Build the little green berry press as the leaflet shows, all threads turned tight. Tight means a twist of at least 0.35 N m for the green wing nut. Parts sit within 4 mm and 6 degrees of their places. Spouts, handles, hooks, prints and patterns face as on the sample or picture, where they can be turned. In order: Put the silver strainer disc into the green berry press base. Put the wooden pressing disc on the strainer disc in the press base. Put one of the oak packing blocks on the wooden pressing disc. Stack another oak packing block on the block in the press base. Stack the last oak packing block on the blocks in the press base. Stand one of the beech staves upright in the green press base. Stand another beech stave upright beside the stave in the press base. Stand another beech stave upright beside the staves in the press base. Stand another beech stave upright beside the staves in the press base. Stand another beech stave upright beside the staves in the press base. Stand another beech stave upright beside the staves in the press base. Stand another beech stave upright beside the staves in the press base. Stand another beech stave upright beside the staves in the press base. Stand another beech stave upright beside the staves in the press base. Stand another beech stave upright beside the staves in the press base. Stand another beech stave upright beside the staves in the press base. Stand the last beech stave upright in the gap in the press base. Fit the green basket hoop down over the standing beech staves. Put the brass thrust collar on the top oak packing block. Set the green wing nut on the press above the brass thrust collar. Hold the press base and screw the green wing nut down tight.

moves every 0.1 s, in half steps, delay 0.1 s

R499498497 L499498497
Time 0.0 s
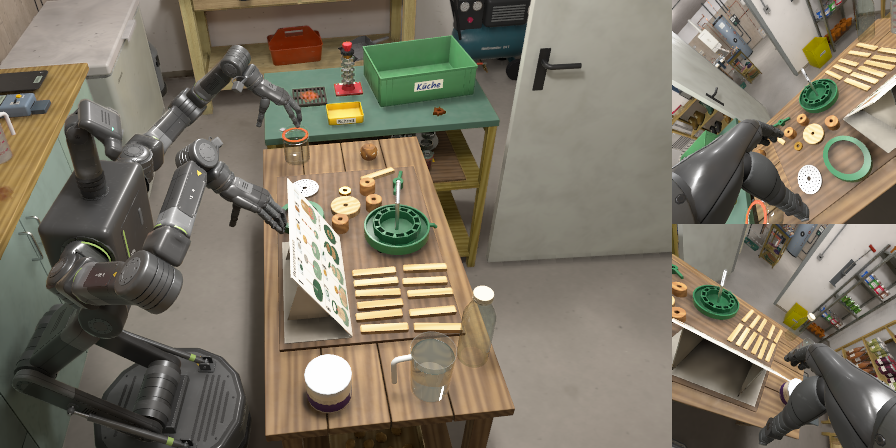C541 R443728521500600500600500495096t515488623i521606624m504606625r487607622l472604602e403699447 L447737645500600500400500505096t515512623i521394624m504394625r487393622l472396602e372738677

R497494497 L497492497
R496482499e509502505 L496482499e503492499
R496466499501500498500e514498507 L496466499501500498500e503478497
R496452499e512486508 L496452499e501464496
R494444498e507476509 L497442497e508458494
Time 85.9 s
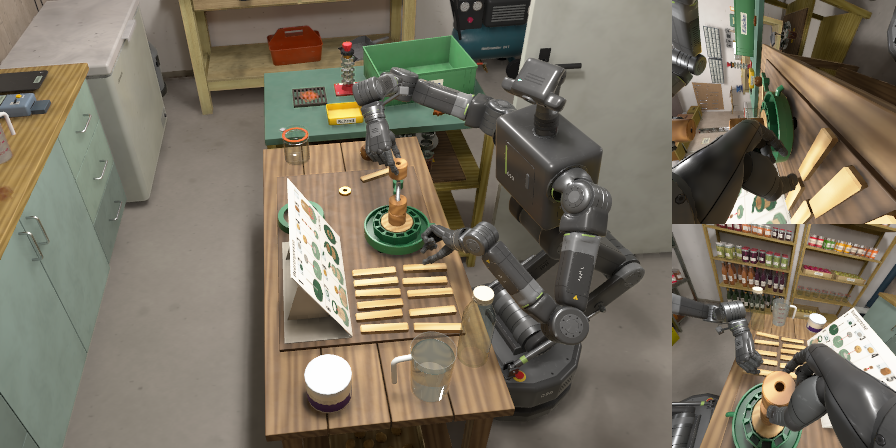C541 R534748602543590491479500402031t516514624i515576626m506545563r490542556l478542551e545735697 L553802564433574499501500400017t515475625i515431625m506456574r490459566l478461560e633802497

R503510497
hold
hold
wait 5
R503498503
hold
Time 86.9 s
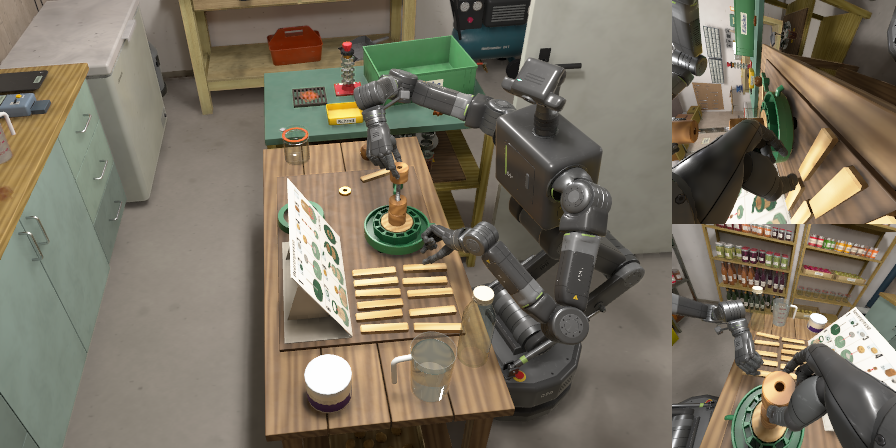C541 R534750601543590491479500402031t516514624i515576626m506545563r490542556l478542551e545736696 L553802564433574499501500400017t515475625i515431625m506456574r490459566l478461560e633802497

hold
hold
R502500501 L502504501
R500502500 L502514501
R501506498 L502528501
R501508498 L504538501
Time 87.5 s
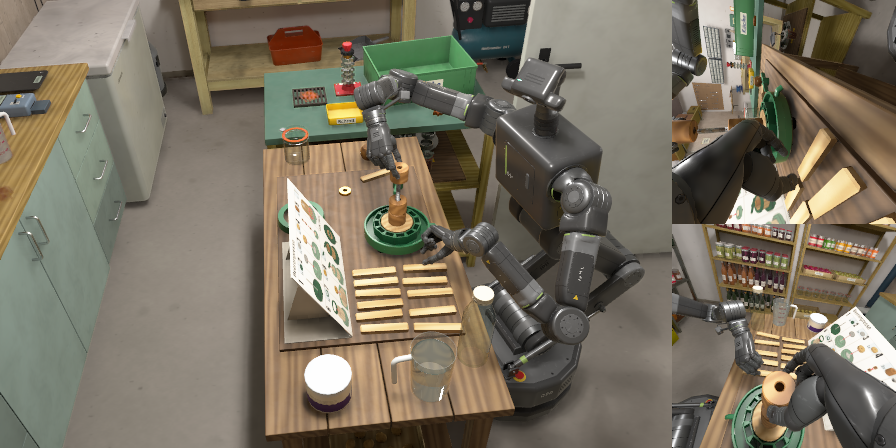C541 R534751601543590491479500402031t516514624i515576626m506545563r490542556l478542551e545736696 L553803564433574499501500400017t515475625i515431625m506456574r490459566l478461560e634803498

R503510499 L504540501
R502508501 L504536501
R502506501 L502524501
R502504501 L502514501
hold
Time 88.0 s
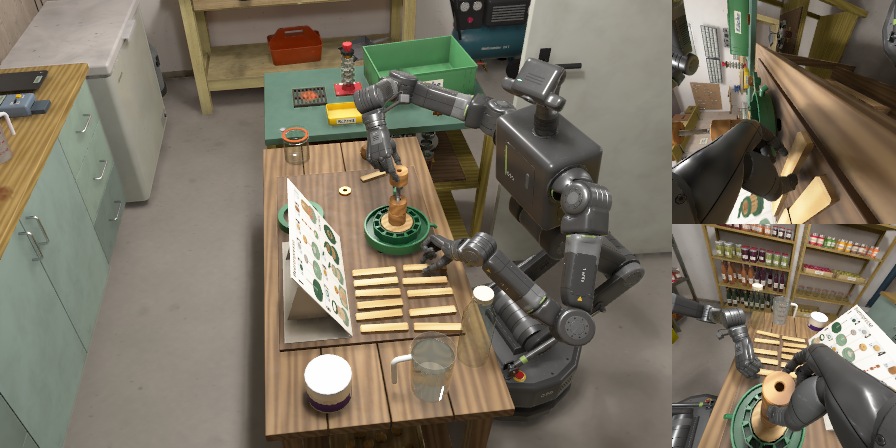C541 R534753601543590491479500402031t516514624i515576626m506545563r490542556l478542551e544738696 L553812564433574499501500400017t515475625i515431625m506456574r490459566l478461560e639806499

hold
hold
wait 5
L501498503
hold
hold
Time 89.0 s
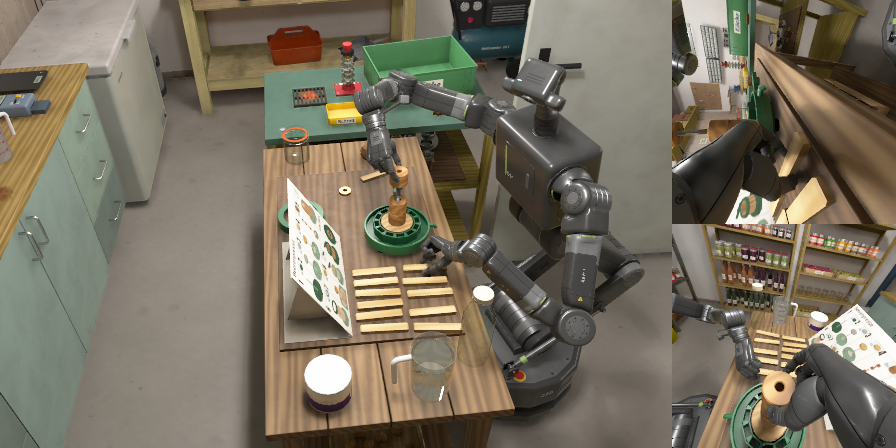C541 R534754601543590491479500402031t516514624i515576626m506545563r490542556l478542551e544738696 L553813564433574499501500400017t515475625i515431625m506456574r490459566l478461560e639806499

hold
R502506501e501498503 Lt501493500i500505500
R502520501e502502505
R502540501 Lt500493500i500505500
R504554501 Lt500499500i500501500
R502558501 Lt500494498i501506498m500500499r500500499l501500499
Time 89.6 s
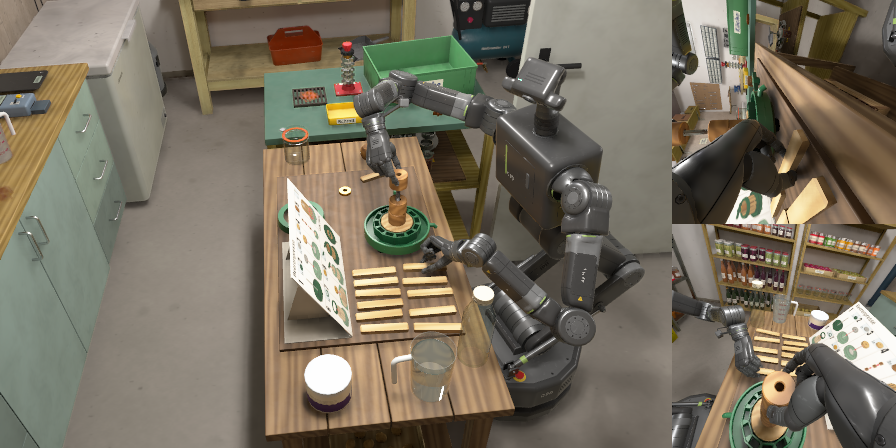C541 R534758601543590491479500402031t516514624i515576626m506545563r490542556l478542551e545739698 L553812564433574499501500400010t515470625i515434626m506456574r490459566l478461560e639805499

R502548501 Lt501489496i502512496m500500497r500500497l501500497
R502532501 L501498498t501485495i502515495
R502518501t500515498i501485497r500501499 Lm500500497r500500497
Lm500500497r500500497l501499498
L502498501m500500497l501499498
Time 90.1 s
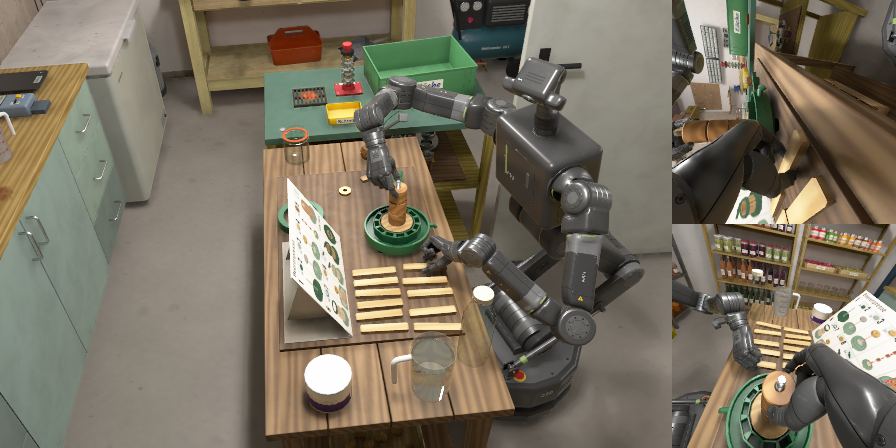C541 R534769601543590491479500402031t516514624i515576626m506545563r490542556l478542551e545744699 L553813564433574499501500400008t515469624i516436625m506456571r490459563l479461557e640805499

Li502513496m500500497r500500497l501499498
Lm500500497r500500497l500500498
hold
Lm500500497r500499497l500500498
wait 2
Rt500508499i501492499 L502490501m500499498r499499499l500499499
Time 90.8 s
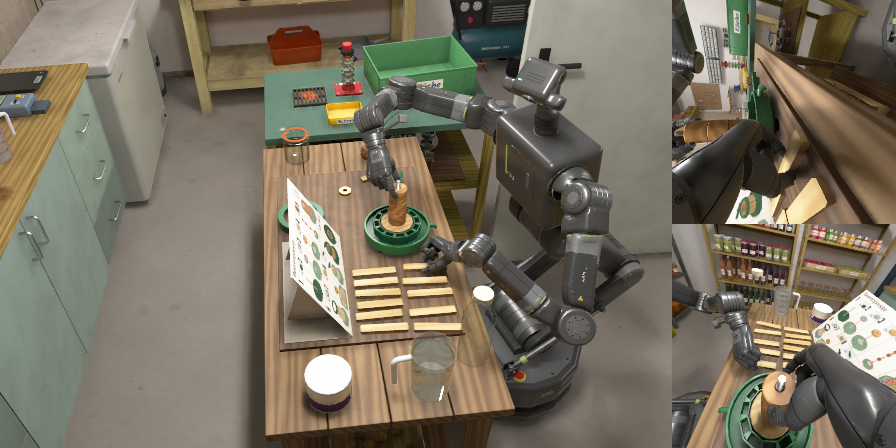C541 R534769601543590491479500402031t515514624i515576625m506545563r490543556l478542551e545744699 L553813564433574499501500400008t515469624i516436625m507456565r490459557l479460552e639805499

Rt501500500i500499500 L502480501
Rt500499500i500501500 L497466503504498495500
Rt500499500i500502500 L490456509508496490500t502486496r500499499l500499499e453496507
Rt500498500i500502500 L480446514513494481500e433494514
Rt500497500i500502500 L472446518518492473500
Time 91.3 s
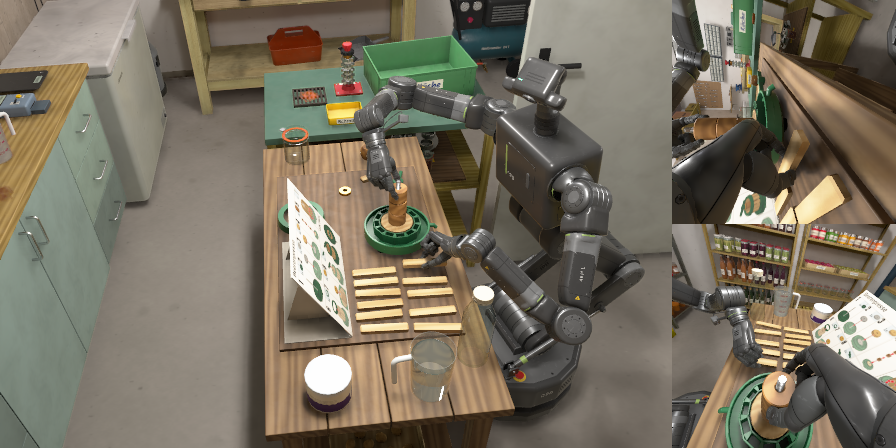C541 R534769601543590491479500402034t515512624i515578625m506545563r490543556l478542551e545744699 L552807565435576500503502400009t515469624i516436625m507455563r490458557l478459551e635804499

R500492500t500494500i500508500m500499504r500499504l500499503 L467442520521492469500
R499488502t500496500m500499506r500499503 L467442522523492466500
R495478502t500498500m500500506r500498507l501498506 L465444521523492466500
R493470502m500500506r500499504l501500504e499482496 L465446521521494465500
R489460502m500500505l500500503 L465456521521494465500
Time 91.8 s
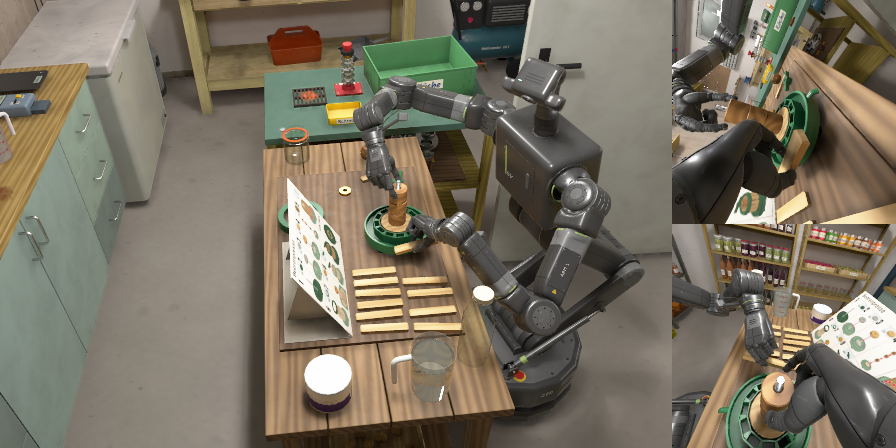C541 R533767601543590491479500402043t515507624i515586625m506544568r490541560l478540554e545744699 L545794570458590511512518402009t516469624i516436625m507455563r490457556l478458551e615799504

R486452504m500499504r500500502l500500502 L465462520519496464500
R487448506501502503500r500500502 L467470520519496464500
R494446511m500500501r500500502 L467472520517496464500
R505450521501506504500m500500501r500500502l501500501 L467476520515496463500
R515452529502508507500 L468476518513496462500
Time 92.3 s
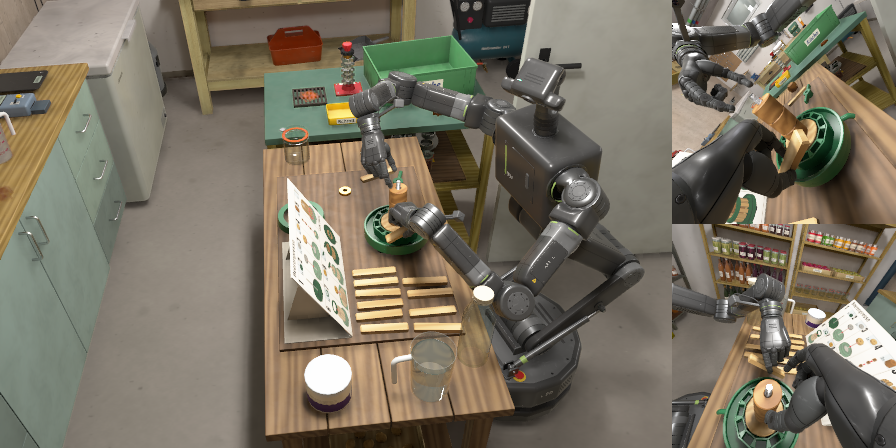C541 R530756603542590491478500402043t515507624i515586625m506543574r490541564l478540558e545738697 L537786576487596526523528407009t516469624i516436625m507455563r490457556l478458551e600792512

R526454539503512510500 L471478517513496462500
R537456545504516512500l500499501 L472480518512496460500
R544458550504518514500e538474554 L473482516510498459500e462456523
R546462548505516515500 L474482514508496460500e464450519
R540466542504514512500 L475486510508494460500e467456522
